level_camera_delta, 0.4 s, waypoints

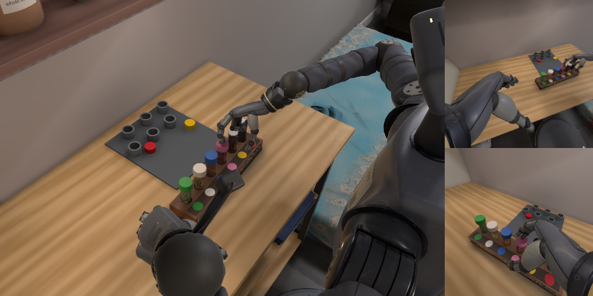R 75 764 776, -21 85 -49, -93 -2 38, 60, tips 15 9 125, 24 84 125, 7 84 124, -10 40 65, -22 39 58. L -23 544 340, 36 86 38, 81 -8 -58, 96, tips 15 12 123, 21 -106 124, 4 -106 125, -13 -107 122, -28 -104 102. Base. Camera 907, 4 71 70, 100 -5 0

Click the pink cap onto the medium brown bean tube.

R501528500500500499501t499500500i500500500m500501501r500500501l500500501 L499500500 B500500500
